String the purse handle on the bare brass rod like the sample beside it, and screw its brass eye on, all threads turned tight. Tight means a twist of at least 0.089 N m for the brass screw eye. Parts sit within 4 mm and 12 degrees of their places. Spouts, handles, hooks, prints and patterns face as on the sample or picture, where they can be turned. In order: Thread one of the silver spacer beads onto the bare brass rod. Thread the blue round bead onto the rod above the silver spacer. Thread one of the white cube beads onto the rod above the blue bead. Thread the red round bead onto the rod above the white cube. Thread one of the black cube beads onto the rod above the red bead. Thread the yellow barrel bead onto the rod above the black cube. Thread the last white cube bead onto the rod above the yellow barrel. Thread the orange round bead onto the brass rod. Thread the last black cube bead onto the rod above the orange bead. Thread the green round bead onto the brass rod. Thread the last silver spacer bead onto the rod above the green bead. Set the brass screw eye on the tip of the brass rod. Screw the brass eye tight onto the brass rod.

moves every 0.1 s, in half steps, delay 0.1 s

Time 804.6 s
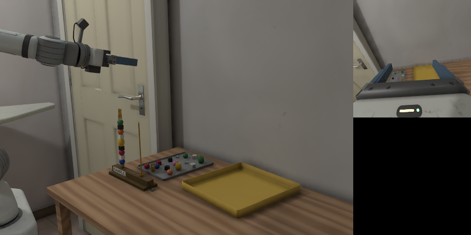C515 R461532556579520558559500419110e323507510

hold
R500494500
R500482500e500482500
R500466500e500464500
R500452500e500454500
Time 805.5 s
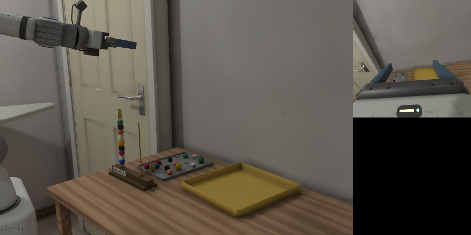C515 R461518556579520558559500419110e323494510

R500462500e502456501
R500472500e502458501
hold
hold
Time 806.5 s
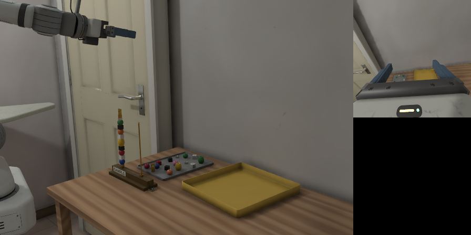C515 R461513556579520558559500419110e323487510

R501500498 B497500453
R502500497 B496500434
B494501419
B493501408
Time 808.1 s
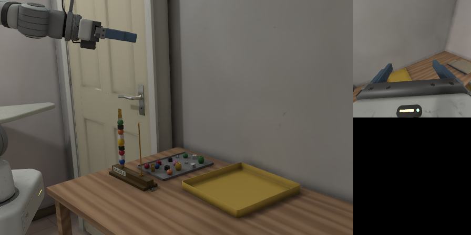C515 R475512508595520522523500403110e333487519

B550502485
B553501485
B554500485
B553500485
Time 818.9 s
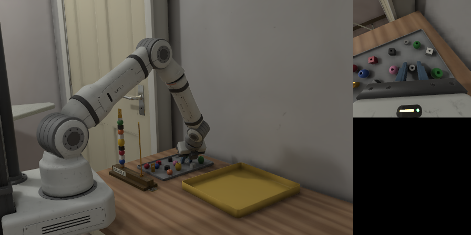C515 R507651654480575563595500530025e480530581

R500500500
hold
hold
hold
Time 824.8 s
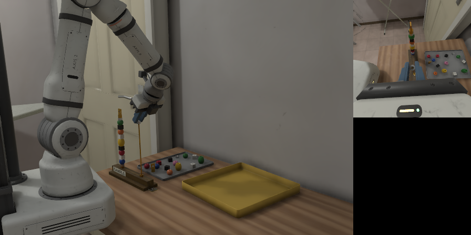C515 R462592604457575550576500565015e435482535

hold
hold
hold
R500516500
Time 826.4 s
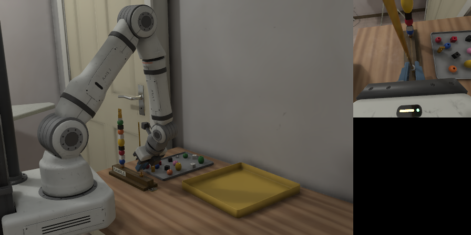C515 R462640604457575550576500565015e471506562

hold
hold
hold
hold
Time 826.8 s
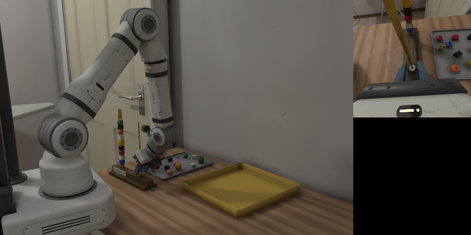C515 R462641604457575550576500565029e472506563

R500500500
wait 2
R510496488
R521492476
R529490467
R530490469
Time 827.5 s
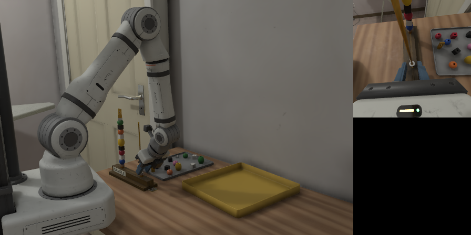C515 R465640601457575550576500565029e473506561

R528492490500496500500
R526496515500492500500
R524500547500488500500
R523502570500484500500
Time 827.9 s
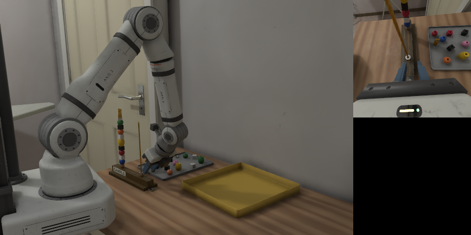C515 R471639602455575548573500569029e475506559

R519502587500478500500
R513504593500474500500
R508504596500472500500
R504504596500472500500
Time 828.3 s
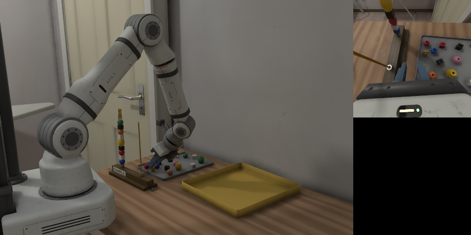C515 R474640618448575540561500579029e474511567

R503504593501474498500
R500504587501476498500
R501502568502480501500
R500502548502486501500
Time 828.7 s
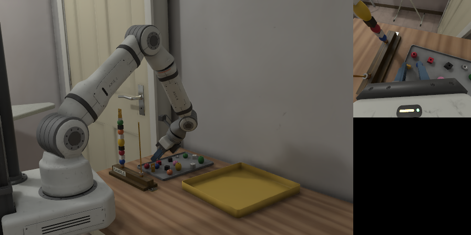C515 R475641638441576529544500590029e472521581

R501500524500492500500
hold
hold
hold
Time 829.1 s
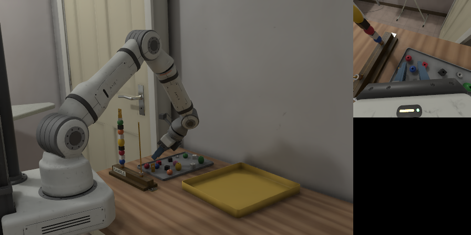C515 R475641641440576526541501591029e472523583

hold
hold
R498512499
R497524501
R497536501
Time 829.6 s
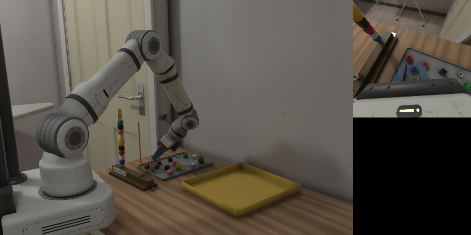C515 R474643641440576526541500591029e473525584

R498540499
R498534499
R500526500
R500514500
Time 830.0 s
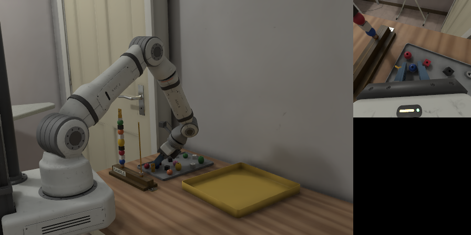C515 R474650641440575526541501591029e474529586

hold
hold
R500498500500500500490
hold
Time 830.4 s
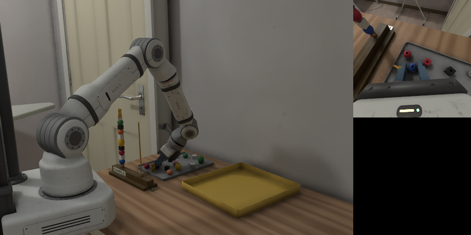C515 R474651641440576527541500591029e475530586

hold
R500500500
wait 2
R500482500
R500462500
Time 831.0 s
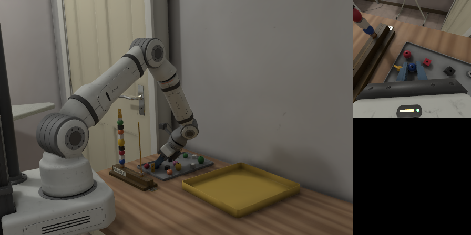C515 R474651641440575527541500591022e475530586

R499444497
R500438493500502500500
R502426479500510500500
R504416464502516501500
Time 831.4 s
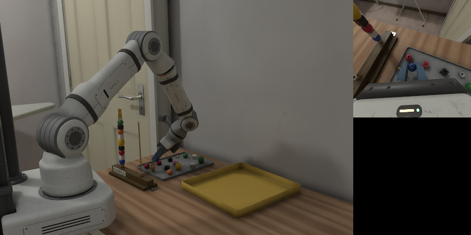C515 R474639640441576527542500591022e471519581

R507410449502520501500
R508410445500520500500
R505412441500520500500
R503412442500522500500
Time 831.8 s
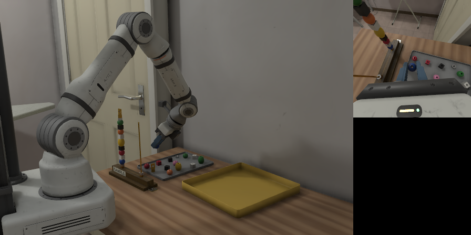C515 R476623632444575535553500585022e466507570

R500412438499522502500
R496414437499522502500
R489418433500520500500
R481422430500518500500
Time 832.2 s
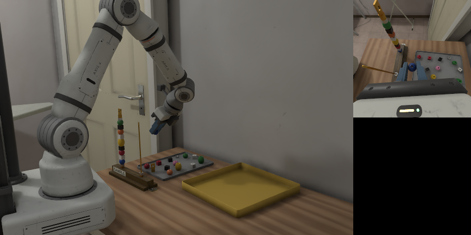C515 R475603617451575545567500574022e453490549

R471430428498516499500
R463444432497514501500
R463464447499510502500
R470482461
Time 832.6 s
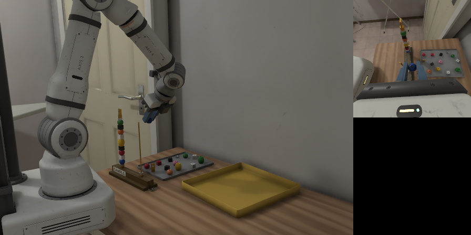C515 R470591605457576549575499566022e440483537

R482494481
hold
hold
hold
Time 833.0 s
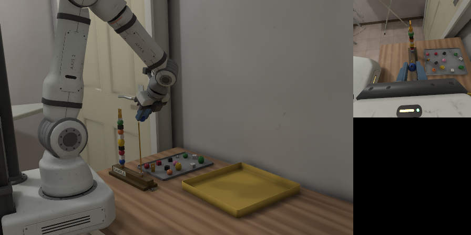C515 R466589599457575550576500565022e434481532

hold
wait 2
R499500502
R495500504
R493500507
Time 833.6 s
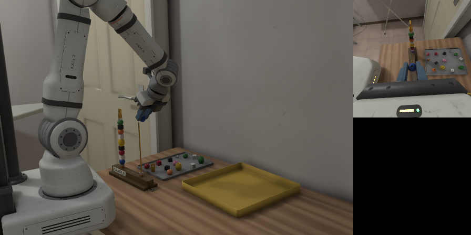C515 R466589600457575550576500565022e434481532

R493500507
R493502507
R493502507
R492500509
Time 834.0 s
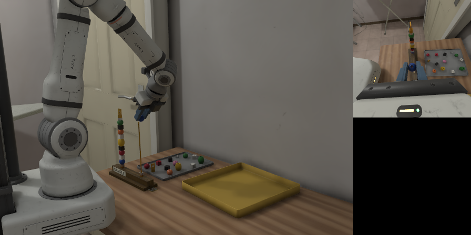C515 R464589601457575550576500565022e434481533

R492500509
R493502507
R493502507
R494504506
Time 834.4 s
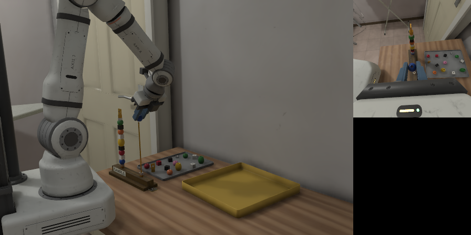C515 R463589603457575550576500565022e434481533

R496508502
R497510501
R500510500
R500510500
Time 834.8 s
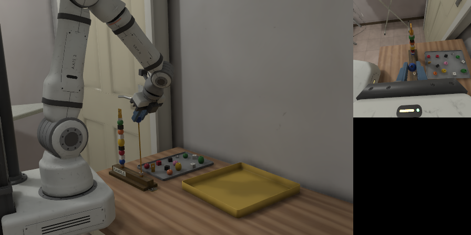C515 R462591604457575550576500565022e435481534

R500510500
R500508500
hold
hold
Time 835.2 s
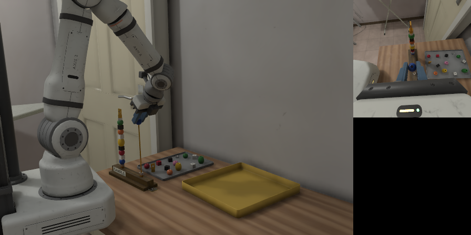C515 R462593604457575550576500565022e436482535

hold
R500516500
R500534500
R500560500
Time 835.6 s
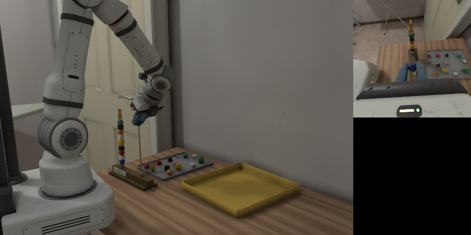C515 R462596604457575550576500565022e438483537

R500578500
R500592500
R502598501
R503602499
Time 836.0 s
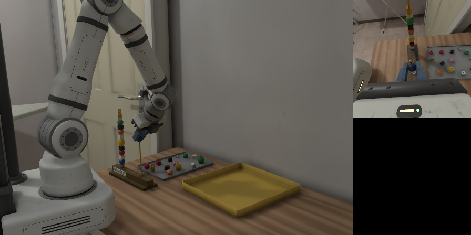C515 R462614604457575550576500565022e451489547

R501602498
R498594499
R498582499
R500560500
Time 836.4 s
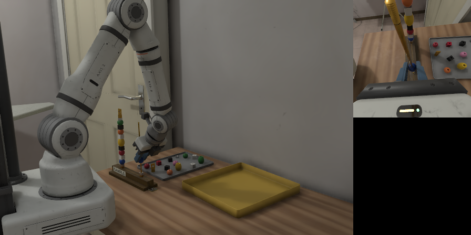C515 R462634604457575550576500565022e466500558

R500540500501502498512
R500518500
R500506500498500499500
hold
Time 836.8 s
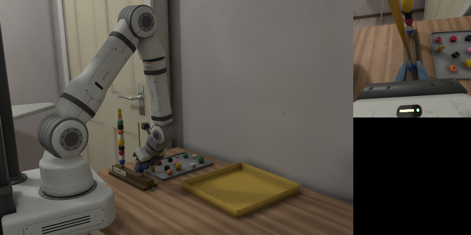C515 R462639604458575551576499565031e470504561

hold
hold
R510496488
R521492476
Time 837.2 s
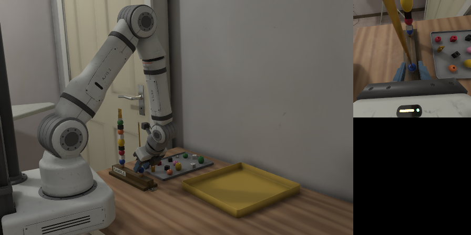C515 R463639603458576550576500565034e470504561

R529490467
R533490469
R538492487
R546496511500500500493
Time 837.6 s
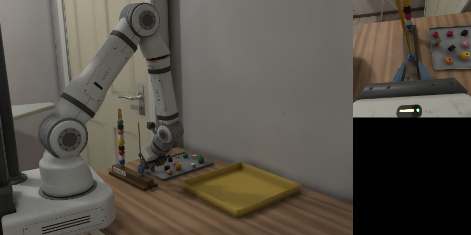C515 R469637598458576550576500565034e472503556

R555502541
R565506562500502500500
R569508574
R569508577
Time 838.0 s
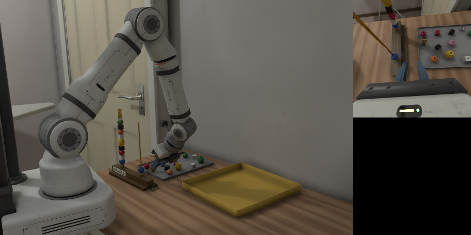C515 R480638607458576550577500564027e475506558

R571508578500502500500
R571506578
R570506580
R570506580501502498500
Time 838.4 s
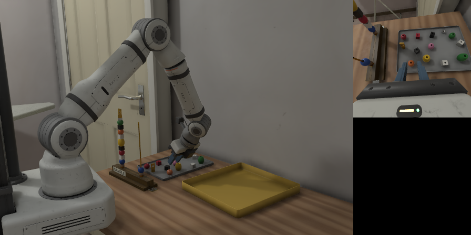C515 R495639623458576550577501564027e480514564

R569508574501504498500
R563506568
R550504555
R535502538
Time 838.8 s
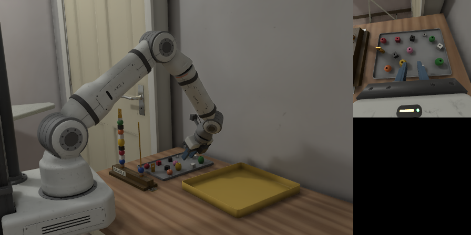C515 R508640638459576551578500563027e484524571

R517502518
R506500506
hold
hold
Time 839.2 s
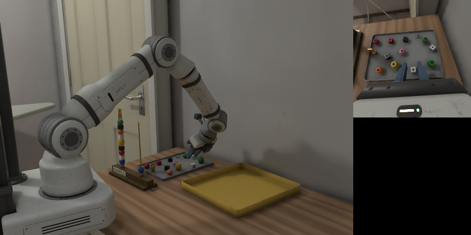C515 R512641641459576551578500563027e486528573

hold
R500512500
R503524499
R503536499
R503538499
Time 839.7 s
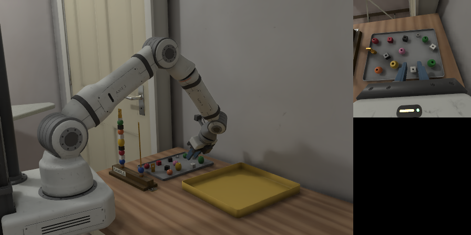C515 R512644641459576551578500562027e487531574

R500534500
R500526500
hold
hold
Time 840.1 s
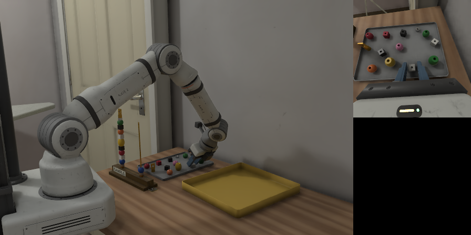C515 R512650641459576551578500562027e488534575

hold
R498500499500500500486
hold
R500500500
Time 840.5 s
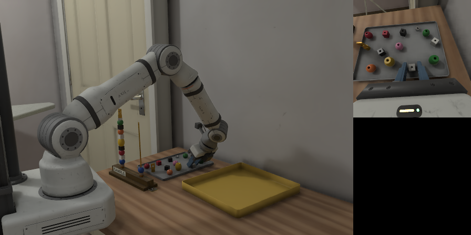C515 R512650641459576551578500562021e489535575

hold
hold
hold
R500482500
R498464499
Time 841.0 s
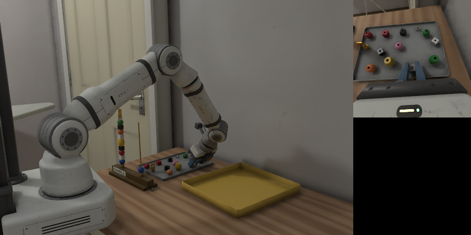C515 R512651641459576551578500562016e489535575

R497450498
R493446493
R479436481
R463428466
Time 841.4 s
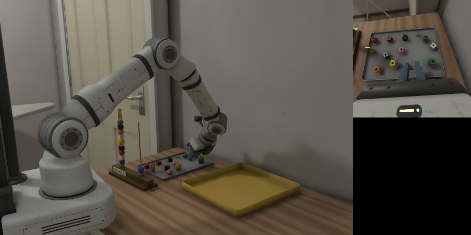C515 R512642641459576551578500562016e486528573

R450424455
R445424449
R443424445499498502500
R441424444
